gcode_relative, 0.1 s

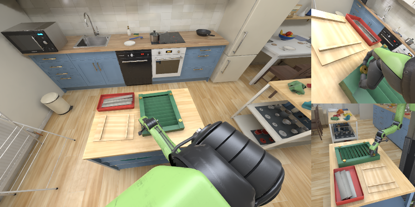R 466 -177 53, 0 0 -100, 100 -6 0, 14, tips 14 27 107, 22 67 108, 7 45 69, -10 42 63. Base. Head -35 52. Camera 112 -43 818, 51 -35 -79, -57 -82 0

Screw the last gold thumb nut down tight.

G91 G1 X0.0 Y0.0 Z0.0 A0.0 B0.0 C0.0 S8.6
M100 (thumb) -0.5 1.9 0.0
M100 (index) 0.2 -1.0 0.0
